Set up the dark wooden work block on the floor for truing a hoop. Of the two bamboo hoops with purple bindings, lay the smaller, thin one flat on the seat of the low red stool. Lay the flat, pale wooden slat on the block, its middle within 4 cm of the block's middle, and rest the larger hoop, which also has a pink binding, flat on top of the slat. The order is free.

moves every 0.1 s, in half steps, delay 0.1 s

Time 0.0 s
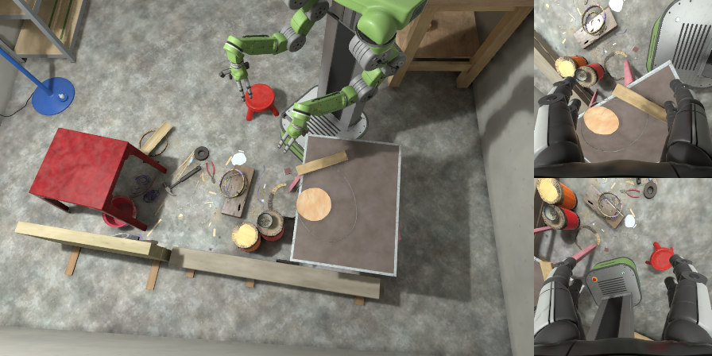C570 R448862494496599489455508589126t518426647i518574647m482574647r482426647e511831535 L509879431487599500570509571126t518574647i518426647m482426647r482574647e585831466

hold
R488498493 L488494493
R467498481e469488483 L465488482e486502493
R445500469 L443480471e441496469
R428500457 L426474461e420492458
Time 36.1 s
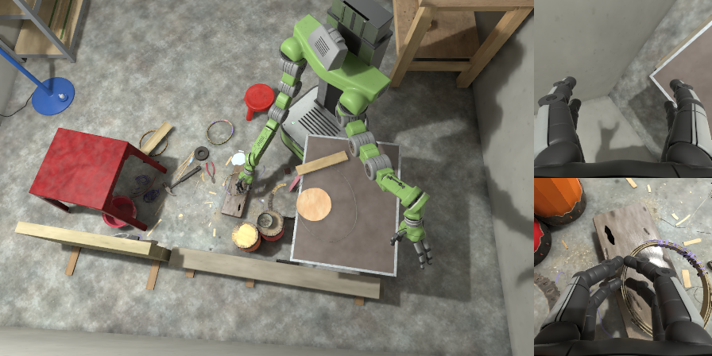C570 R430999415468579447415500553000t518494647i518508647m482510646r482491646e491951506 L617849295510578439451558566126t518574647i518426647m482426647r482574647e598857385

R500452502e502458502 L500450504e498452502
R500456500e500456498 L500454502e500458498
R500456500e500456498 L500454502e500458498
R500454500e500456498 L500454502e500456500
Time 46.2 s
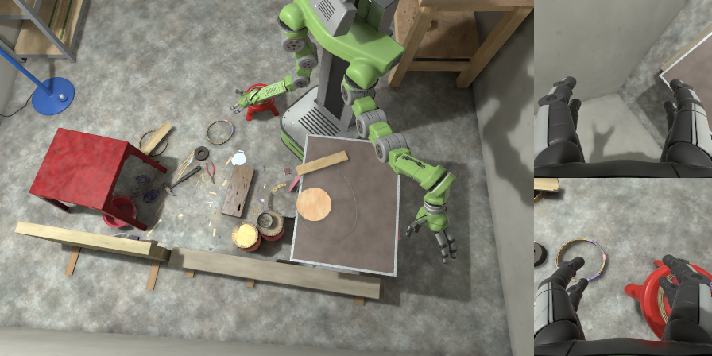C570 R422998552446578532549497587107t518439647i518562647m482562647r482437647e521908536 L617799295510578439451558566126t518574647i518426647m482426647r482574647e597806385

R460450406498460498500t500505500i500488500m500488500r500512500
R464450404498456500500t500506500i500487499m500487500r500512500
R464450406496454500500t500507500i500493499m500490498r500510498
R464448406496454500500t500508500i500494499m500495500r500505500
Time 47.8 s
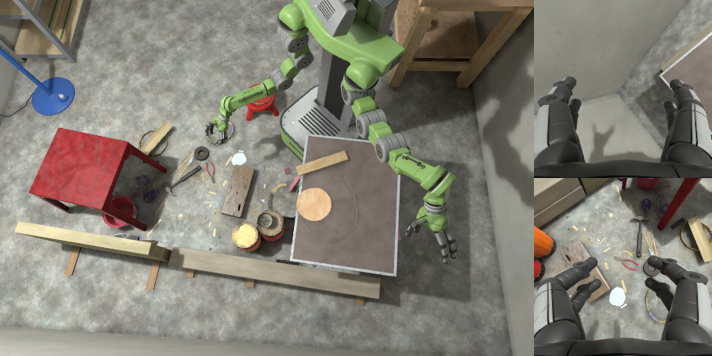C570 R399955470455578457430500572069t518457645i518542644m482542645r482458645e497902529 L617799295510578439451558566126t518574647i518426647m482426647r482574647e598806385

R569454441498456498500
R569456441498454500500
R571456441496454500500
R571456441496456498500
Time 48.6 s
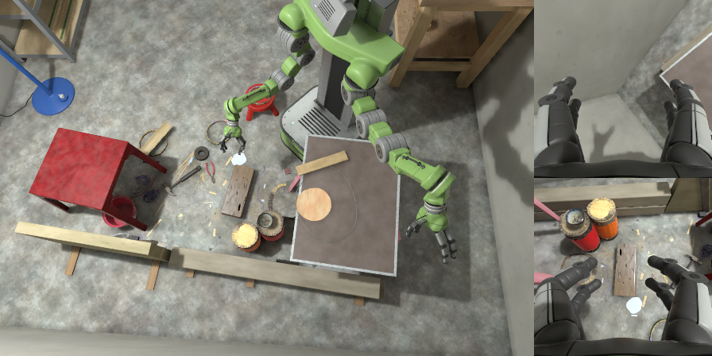C570 R430936442491577436401500514069t518457645i518542644m482542645r482458645e498898526 L617799295510578439451558566126t518574647i518426647m482426647r482574647e598806385

R571454439496454498500e476488465
R571454439496456498500e476482461
R569454439498456498500e476476455
R571454439498454498500e474474449
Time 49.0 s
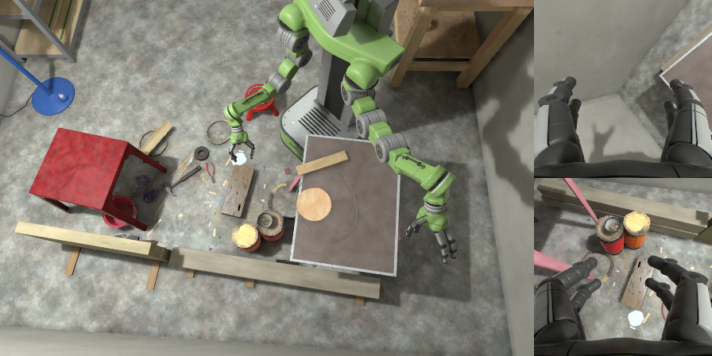C570 R446926427513576436402501481069t518457645i518542644m482542645r482458645e493894519 L617799295510578439451558565126t518574647i518426647m482426647r482574647e598806385

R571454441496454498500e478474447
R572458445496456498500
R572464455498456498500
R575470467498456500500
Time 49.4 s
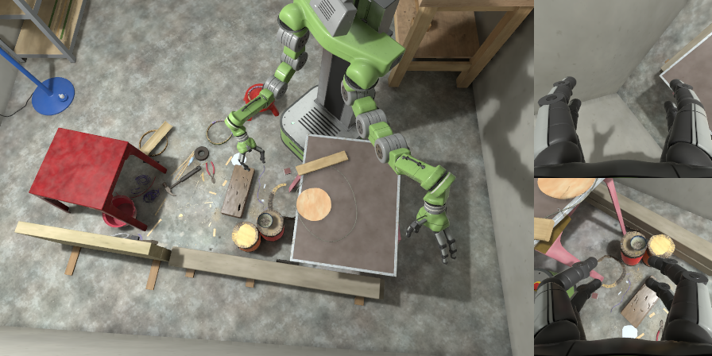C570 R460917415531575442412500453069t518457645i518542644m482542645r482458645e488889508 L617799295510578439451558566126t518574647i518426647m482426647r482574647e598806385

R575480483498456500500
R576488495498456498500
R576494503500456498500
R578496508500456500500
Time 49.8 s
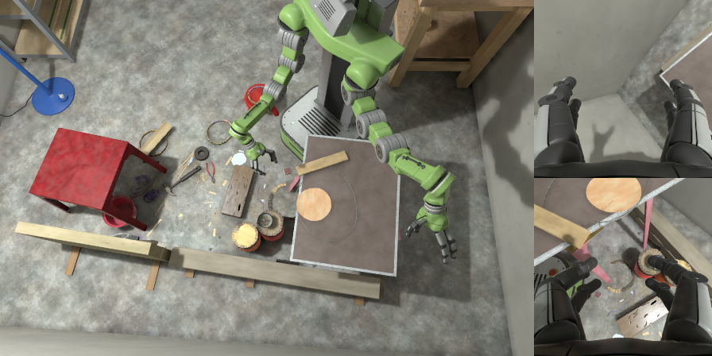C570 R479912409551574456435500424069t518457645i518542644m482542645r482458645e488884500 L617799295510578439451558566126t518574647i518426647m482426647r482574647e598806385

R581498510500456500500
R581500510500456498500
R579500510500456498500
R579500510500456500500
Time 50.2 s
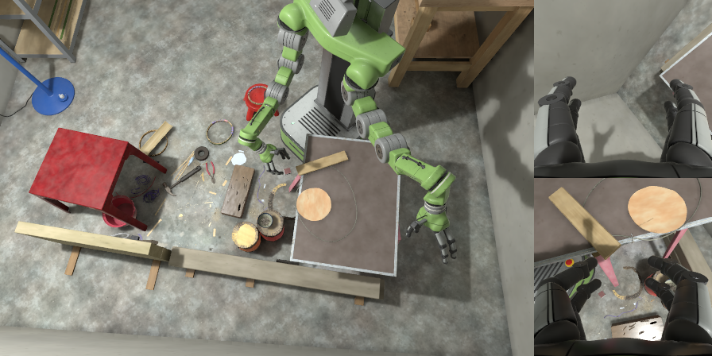C570 R497912411562574475464500407069t518457645i518542644m482542645r482458645e491881495 L617799295510578439451558565126t518574647i518426647m482426647r482574647e598806385

R581498510500456500500
R581498510500456500500
R581498510500456500500
R583500510502458498500e530482463
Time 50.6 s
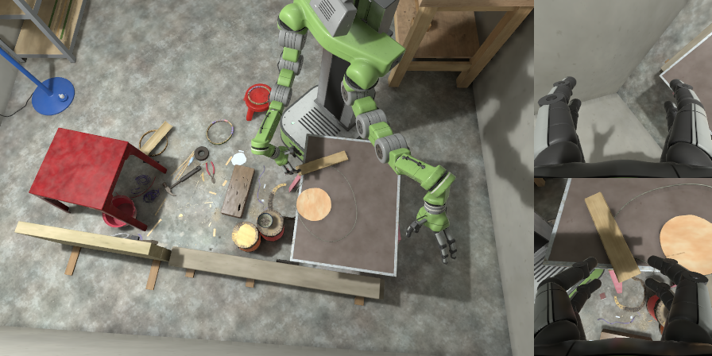C570 R513912413567574494492499400069t518457645i518542644m482542645r482458645e496876488 L617799295510578439451558566126t518574647i518426647m482426647r482574647e598806385

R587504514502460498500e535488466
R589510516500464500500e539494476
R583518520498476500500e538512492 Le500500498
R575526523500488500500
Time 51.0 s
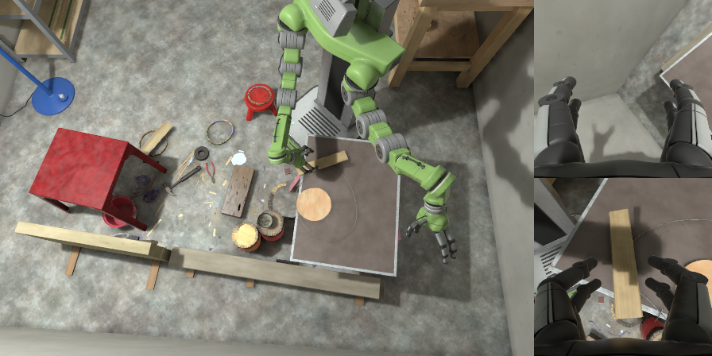C570 R534914416565574518527500404069t518457645i518542644m482542645r482458645e504874482 L617799295510578439451558565126t518574647i518426647m482426647r482574647e597806385

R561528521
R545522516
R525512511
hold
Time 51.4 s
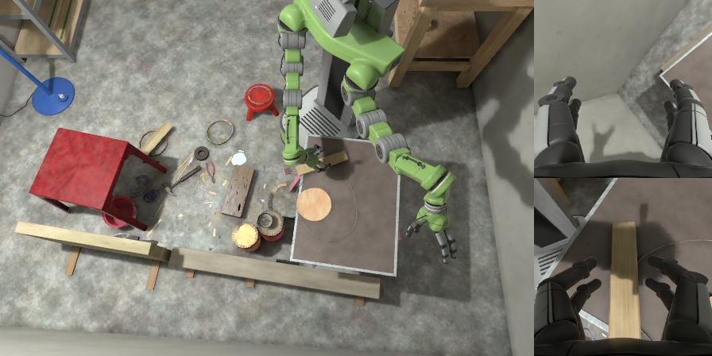C570 R548919420563574522532500405069t518457645i518542644m482542645r482458645e510879484 L617799295510578439451558566126t518574647i518426647m482426647r482574647e598806385

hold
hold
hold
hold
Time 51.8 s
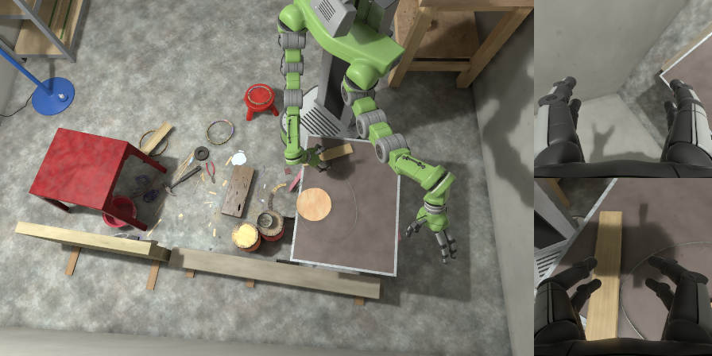C570 R549920421564574521532500405069t518457645i518542644m482542645r482458645e510879484 L617799295510578439451558566126t518574647i518426647m482426647r482574647e598806385

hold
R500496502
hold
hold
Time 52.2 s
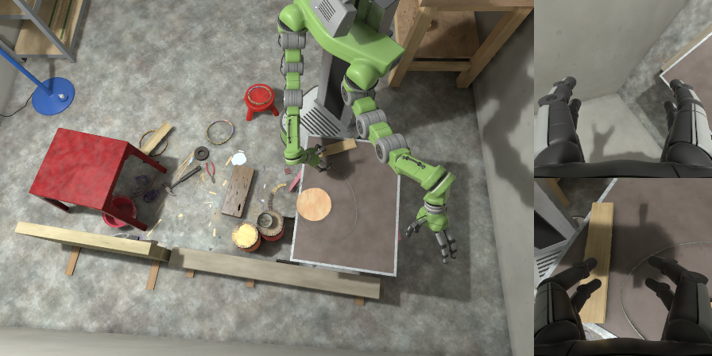C570 R549920421564574521532500405069t518457645i518542644m482542645r482458645e510879484 L617799295510578439451558566126t518574647i518426647m482426647r482574647e598806385

hold
R513502521500502500500
R526506545500504500500
R537508562498504500500
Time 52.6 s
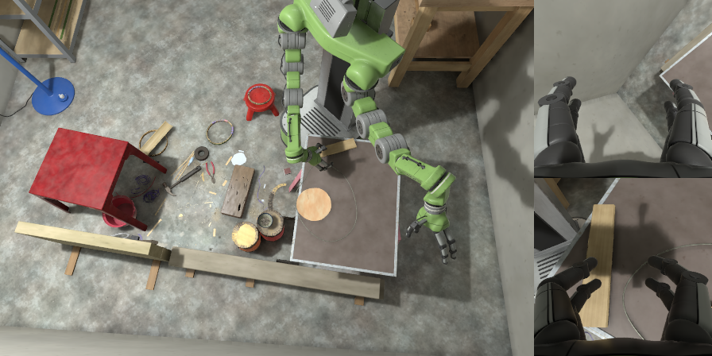C570 R550920422564574521531500405069t518457645i518542644m482542645r482458645e511880486 L617799295510578439451558566126t518574647i518426647m482426647r482574647e598806385

R543510568500504500500
R541512564500504498500
R535516554500504498500
R520524533
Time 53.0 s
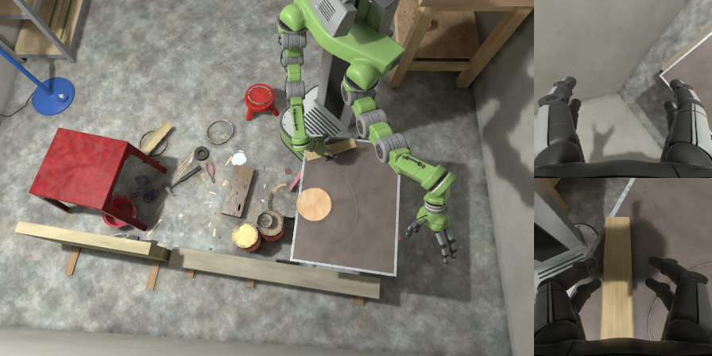C570 R559922437565574517527499404069t518457645i518542644m482542645r482458645e514887501 L617799295510578439451558566126t518574647i518426647m482426647r482574647e598806385

R509526514
R502518504
hold
hold
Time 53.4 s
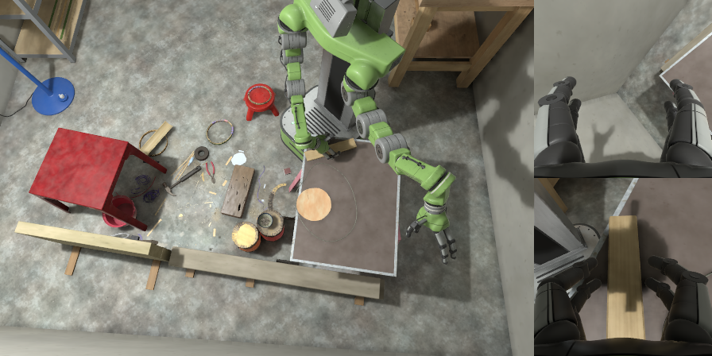C570 R561927440565574518527500404069t518457645i518542644m482542645r482458645e514890505 L617799295510578439451558566126t518574647i518426647m482426647r482574647e597806385

hold
R500502502t500505494i500495493m500495493r500505493
R500508502t500509489i500489486m500489486r500511486
R500510502t500512487i500489487m500489487r500511487
R500508502t500510494i500498501m500498501r500502501
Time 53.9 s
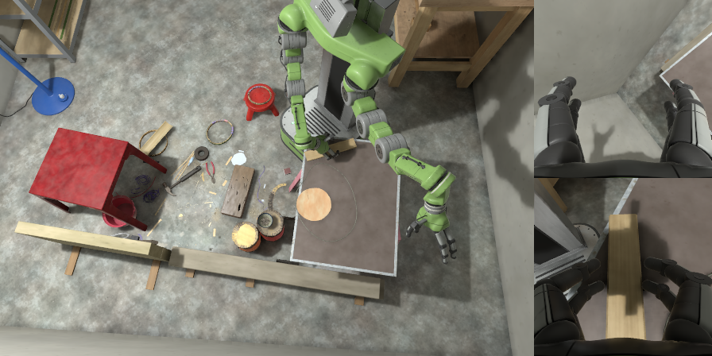C570 R561928440565574518527500404053t518464637i518534635m482533635r482466636e514890505 L617799295510578439451558566126t518574647i518426647m482426647r482574647e597806385

R500506502t500508500i500488500m500488500r500512500
Rt500514498i500477493m500477493r500524493
R500502502t500508499i500481492m500480492r500521492
Rt500501500i500494497m500485494r500515494
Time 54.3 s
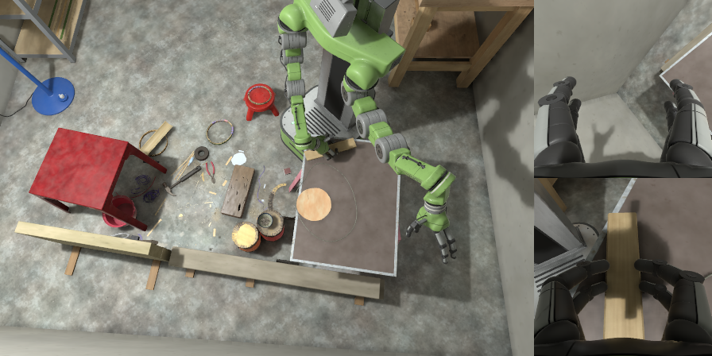C570 R561929440565574517527499404022t518479633i518517631m482531636r482469636e514891506 L617799295510578439451558565126t518574647i518426647m482426647r482574647e597806385

Rt500490501i500515502m500498494r500503494
Rt500491498i500516502m500497493r500503493
Rm500497493r500504493
Rm500496495r500504495
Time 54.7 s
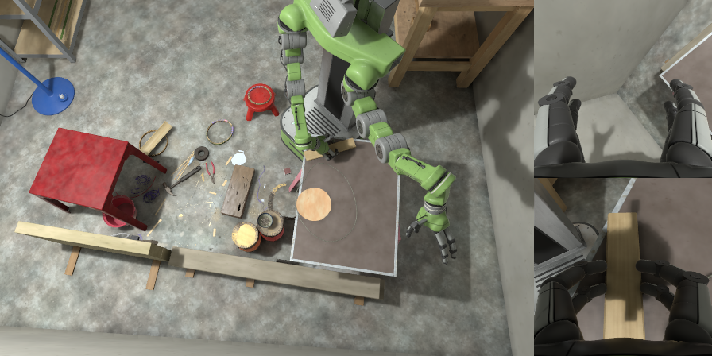C570 R561930440565574518527500404038t518472632i518526631m482532631r482468631e514891506 L617799295510578439451558566126t518574647i518426647m482426647r482574647e597806385

Rm500495496r500505496
Rm500494497
Rr500506498
Rt500503500i500497500m500498500r500502500
Rt500503499i500496498m500495500r500505500
Rt500509496i500485494m500485496r500515496
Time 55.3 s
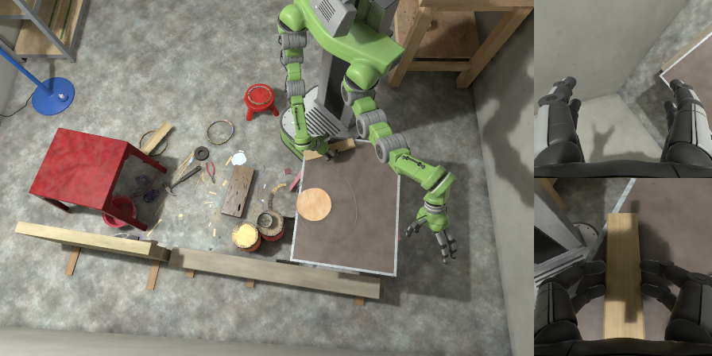C570 R561930440565574518527500404040t518472631i518528631m482532629r482468629e514891506 L617799295510578439451558566126t518574647i518426647m482426647r482574647e597806385

Rt500515493i500476488m500474490r500526490
Rt500518491i500473484m500467483r500533483
Rt500513494i500482490m500467482r500533482
Rt500503500i500496500m500469484r500531484
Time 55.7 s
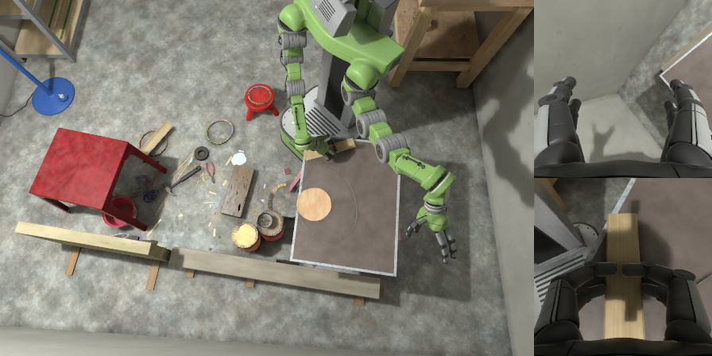C570 R561929440565574518527500404004t518486624i518507620m482532630r482468630e514891506 L617799295510578439451558566126t518574647i518426647m482426647r482574647e597806385

Rt500486507i500520510m500492500r500508500
Rt500486507i500521511m500491500r500509500
Ri500519509m500490500r500510500
Rm500488498r500512498
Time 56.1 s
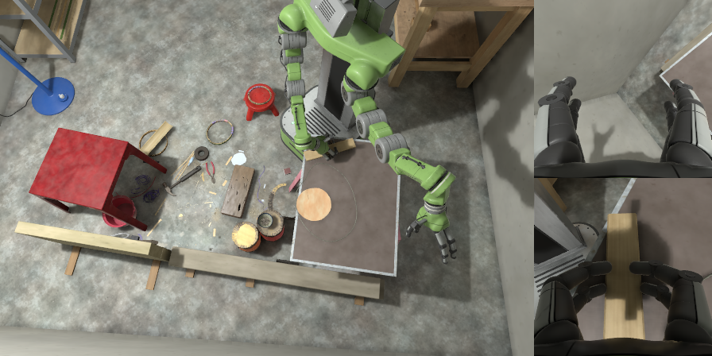C570 R561929440565574517527499404025t518477629i518519628m482532632r482468632e514891506 L617799295510578439451558566126t518574647i518426647m482426647r482574647e597806385

Rm500487498r500513498
Rm500486497r500514497
Rm500485496r500515496
Rm500484494r500516495
Rr500518494
Rm500483493
Rm500482492r500520492
R500500502m500481492r500521492
R500496502m500480491r500522491
R502492502m500479490r500523490
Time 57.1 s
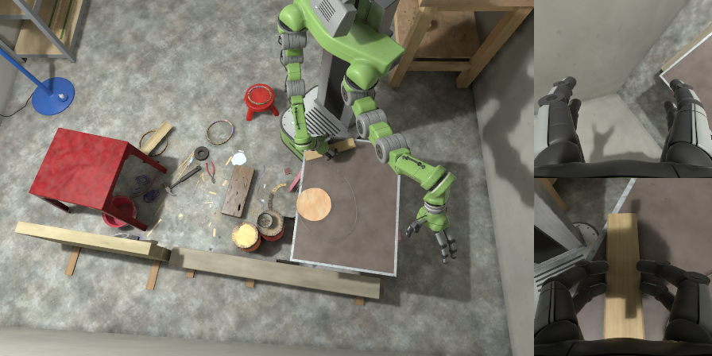C570 R561929440565574518527500404033t518475630i518524630m482531633r482468633e514891505 L617799295510578439451558566126t518574647i518426647m482426647r482574647e597806385

R502484502m500478489
R500478502m500477488r500525488
R498470502m500476488
R500462502m500475487r500527487
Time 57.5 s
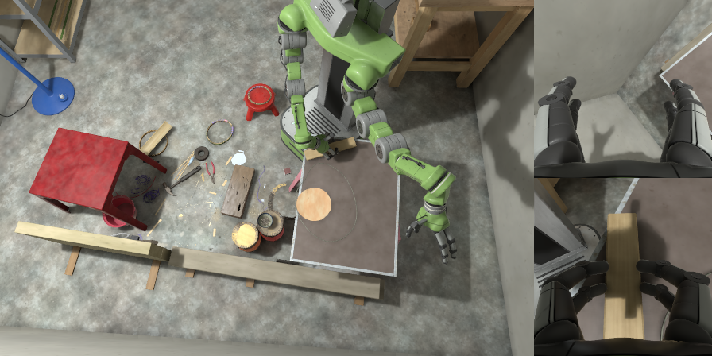C570 R561925440565574517527499404033t518475630i518524630m482531633r482468633e514889505 L617799295510578439451558566126t518574647i518426647m482426647r482574647e597806385

R500456502m500474486r500527486
R500454502m500474485r500528485
R500468502m500473484r500529484
Rm500472484r500530484
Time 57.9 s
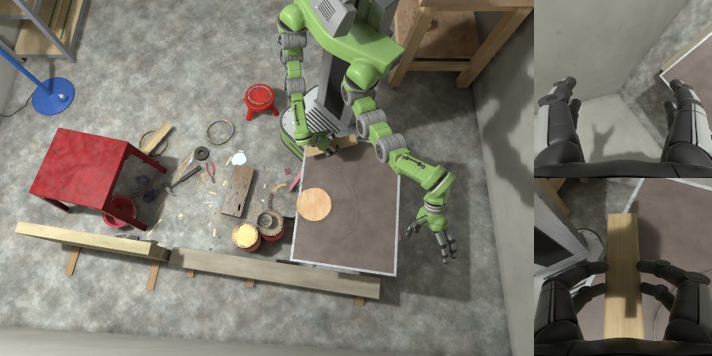C570 R561917440565574517526499404033t518475630i518524630m482531633r482468633e514885505 L617799295510578439451558566126t518574647i518426647m482426647r482574647e597806385

R500498502m500471483r500531482
R500498500
Rm500470482r500532481
Rr500533481
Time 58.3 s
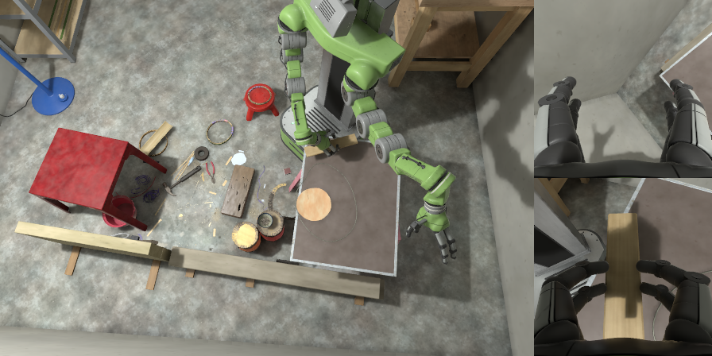C570 R561916440565574518527500404033t518475630i518524630m482531632r482468633e514885504 L617799295510578439451558566126t518574647i518426647m482426647r482574647e597806385

Rm500469482
Rm500468481r500534480
hold
Rm500467481
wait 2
R478484495
R453470484500502500500
R431464475500506500500
R419464472500512500500e473472479
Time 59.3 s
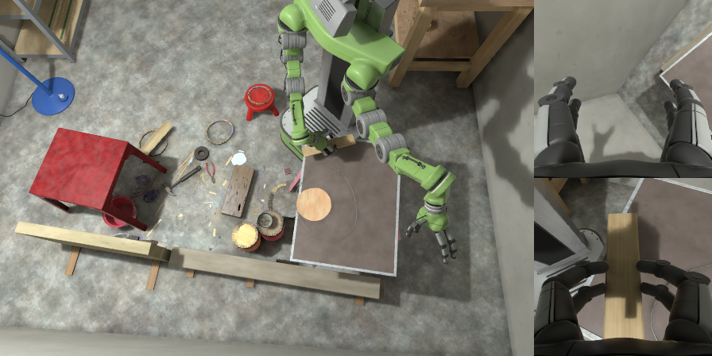C570 R558914439565574517526499404033t518475630i518524630m482531632r482468633e513882503 L617799295510578439451558566126t518574647i518426647m482426647r482574647e597806385

R417474472500522502500
R419486474500532502500
R425496475500536500500
R431498477500536500500
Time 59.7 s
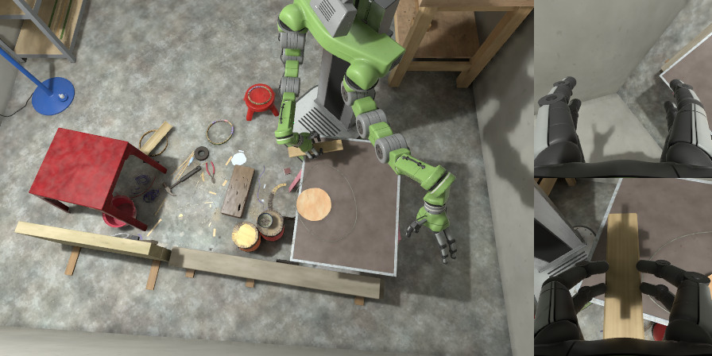C570 R541908432567574509514500401033t518475630i518524630m482531632r482468633e507879502 L617799295510578439451558566126t518574647i518426647m482426647r482574647e598806385

R431500479500538502500
R431500479500538502500
R433500479500536500500
R433500479498538500500
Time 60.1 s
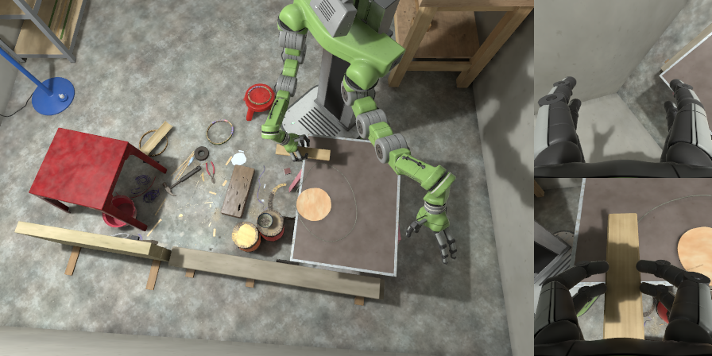C570 R523907426566574488482500402033t518475630i518524630m482531632r482468633e502881505 L617799295510578439451558566126t518574647i518426647m482426647r482574647e598806385

R433500479498538502500
R433500479500538502500
R433498477500538500500
R433498477498536500500
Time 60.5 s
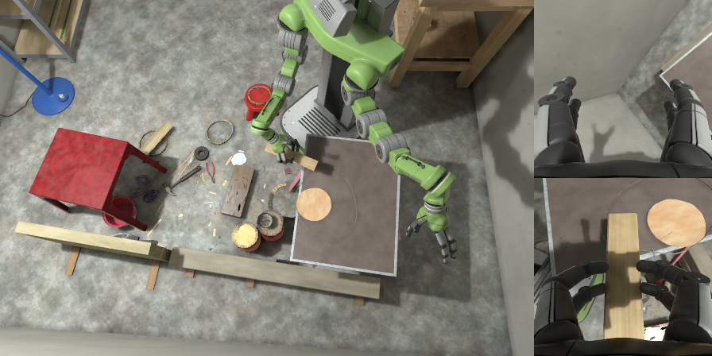C570 R508908420560574470455500411033t518475630i518524630m482531632r482468633e499883507 L617799295510578439451558566126t518574647i518426647m482426647r482574647e598806385

R433500477498536502500
R433500477500538502500
R433498477500538500500
R435498477498538502500
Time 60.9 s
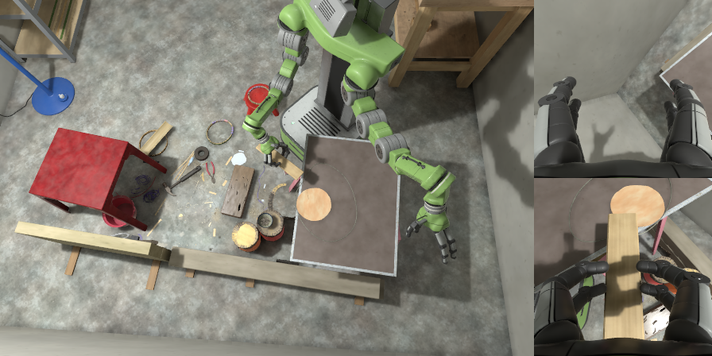C570 R495908415551574456435500424033t518475630i518524630m482531632r482468633e497884508 L617799295510578439451558566126t518574647i518426647m482426647r482574647e598806385

R435500479498538502500
R433502479500538500500
R429512483500538502500
R427522489498538502500
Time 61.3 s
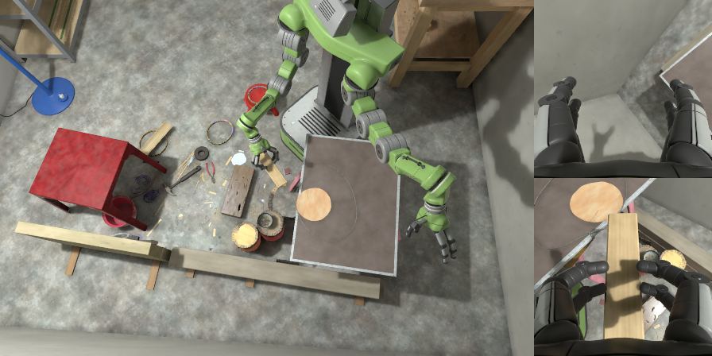C570 R477909409535574443414501449033t518475630i518524630m482531632r482468633e494885508 L617799295510578439451558566126t518574647i518426647m482426647r482574647e598806385

R424538497498538502500
R420550506500536502500
R423562514500534500500
R423570518498532500500
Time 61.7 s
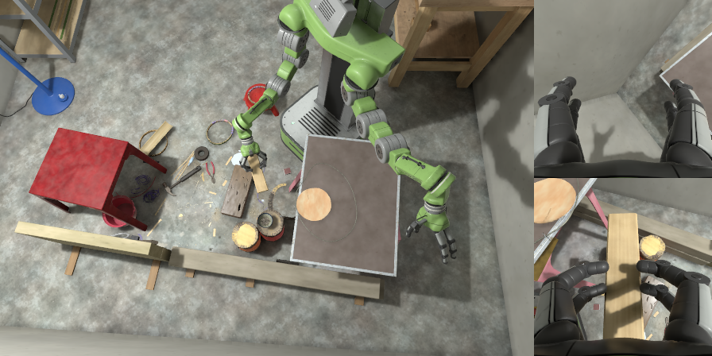C570 R460917408518574436403500474033t518475630i518524630m482531632r482468633e492888509 L617799295510578439451558566126t518574647i518426647m482426647r482574647e598806385

R425572519498530502500
R427570519500530502500
R425572519500530502500
R425572519500530502500
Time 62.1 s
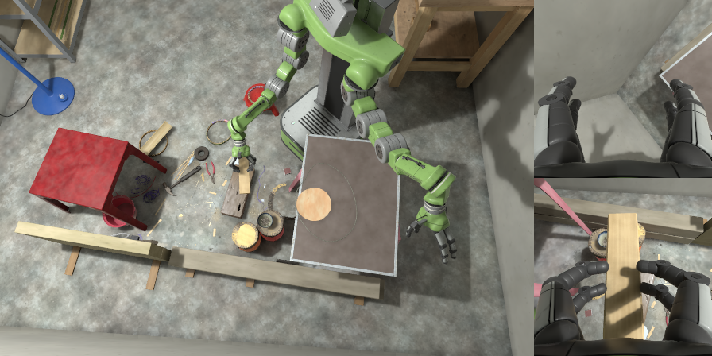C570 R442932412503574433400501497033t518475630i518524630m482531632r482468633e491892512 L617799295510578439451558566126t518574647i518426647m482426647r482574647e598806385

R429570519500528502500
R433566517500528502500
R441558515500526502500
R453546512500520502500
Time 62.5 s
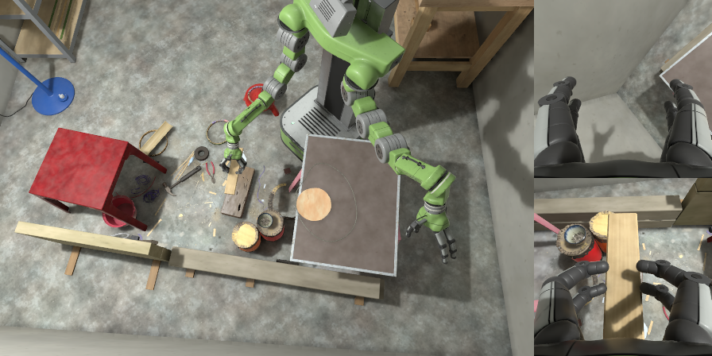C570 R426948416488574434402500518033t518475630i518524630m482531632r482468633e487895512 L617799295510578439451558566126t518574647i518426647m482426647r482574647e598806385

R474526509
R492508504500504500500
R502500502500502500500
R502498500
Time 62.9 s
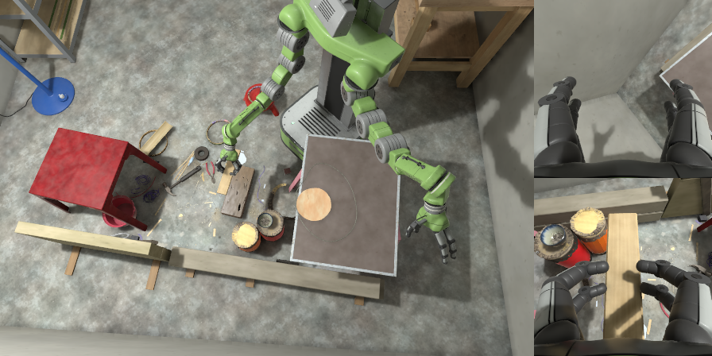C570 R419954417482574435404500526033t518475630i518524630m482531632r482468633e485895511 L617799295510578439451558566126t518574647i518426647m482426647r482574647e598806385

hold
hold
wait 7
R500500502 L500500504
R500506502 L500508504
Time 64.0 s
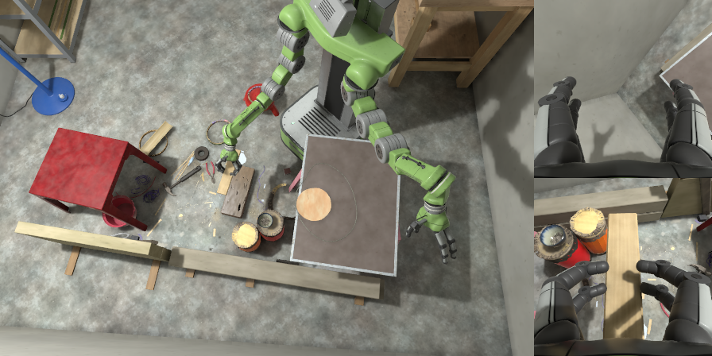C570 R419954417482574436404500527033t518475630i518524630m482531632r482468633e485895511 L617799295510578439451558566126t518574647i518426647m482426647r482574647e598806385

R500516502e500528500 L500518502e498518500
R500528500e500542500 L500526502e498526502
R500536500e500546500 L500536504e498536500
R500542500e500546500 L500540504e500546500
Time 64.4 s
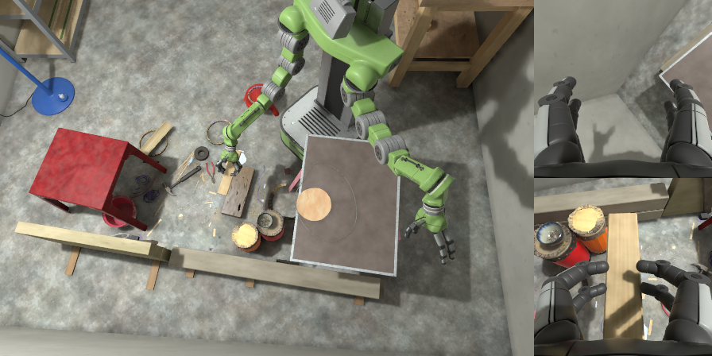C570 R419958417482574436404500527033t518475630i518524630m482531632r482468633e485900511 L617803295510578439451557566126t518574647i518426647m482426647r482574647e598810385

R500552502e500548500 L500550504e500556498
R500558502e498548498 L500558504e500562498
R500550502e500546500 L500552504e500554498
R500540502e500544500 L500542502e498544498
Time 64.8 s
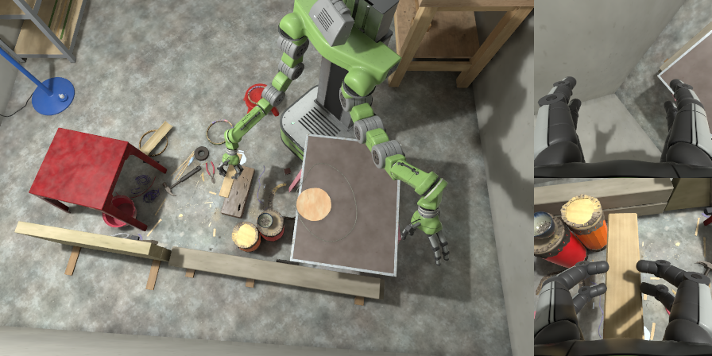C570 R419970417482574436404500527033t518475630i518524630m482531632r482468633e485911510 L617815295510578438451558565126t518574647i518426647m482426647r482574647e598822385

R500538502e500542500 L500538504e498540500
R500542502e500542498 L500540504e498542500
R500542500e500542498 L500542504e500544498
R500542500e500542498 L500542502e500544498
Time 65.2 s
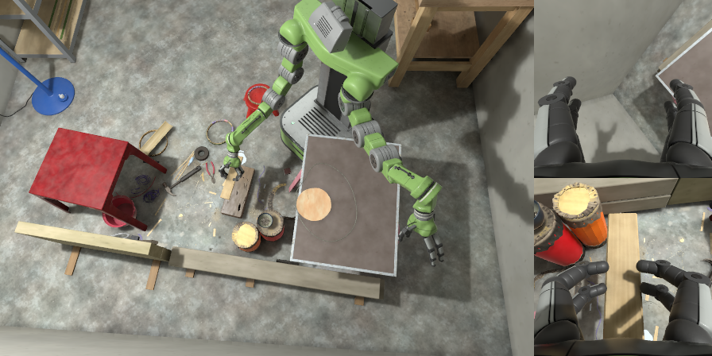C570 R419980417482574436404500527033t518475630i518524630m482531632r482468633e485920511 L617825295510578439451558565126t518574647i518426647m482426647r482574647e598832385

R500538500e500542500 L500538502e498540500
R500538502e500542500 L500536504e498540500
R500538502e500542500 L500536504e500542500
R500540502e500542500 L500538504e500542498
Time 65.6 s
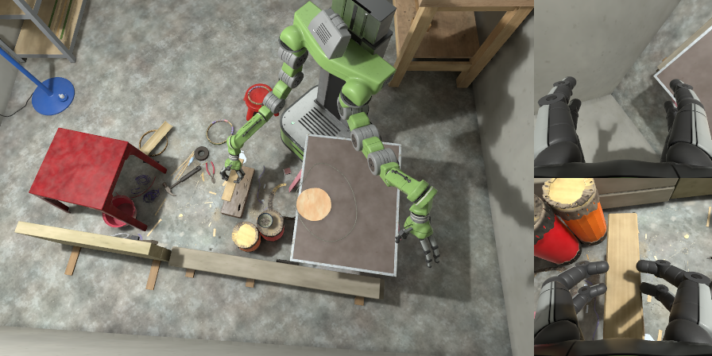C570 R419989417482574436404500527033t518475630i518524630m482531632r482468633e485930511 L617834295510578439451558565126t518574647i518426647m482426647r482574647e598841385

R500538500e500540498 L500538502e498540500
R500540500e500540498 L500540502e498542500
R500540500e500540500 L500540504e498542500
R500540502e500542500 L500538504e500542500
